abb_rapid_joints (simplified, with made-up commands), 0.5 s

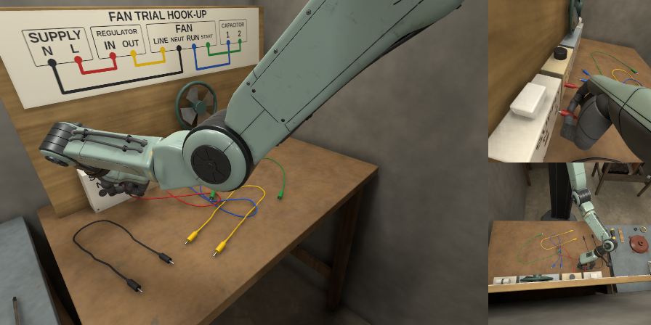R joints -37 35 56 -37 -89 132, 683 278 46, 40 16 -90, 8 -99 -14, 0, tips 23 41 129, 25 66 131, 8 54 76, -13 52 67. Torso joints 694. Base. Camera -18 317 465, 75 -46 -48, -54 -84 -4
MoveAbsJ [-36.9,34.7,55.7,-36.5,-89.5,132.2], v10, fine, tool0;
g_MoveTo 0.2;
Set_thumb [23.5,40.8,128.5];
Set_index [25.1,66.2,131.1];
Set_middle [8.1,54.1,75.6];
Set_ring [-13.4,51.9,67.4];
Set_torso [694.3];
Set_base [0.0,0.0,0.0];

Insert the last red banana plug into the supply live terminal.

MoveAbsJ [-36.7,35.0,55.3,-36.5,-89.3,132.3], v10, fine, tool0;
g_MoveTo 0.0;
Set_thumb [24.4,44.9,127.4];
Set_index [25.6,62.1,129.0];
Set_middle [8.1,54.1,75.5];
Set_ring [-13.4,51.3,67.4];
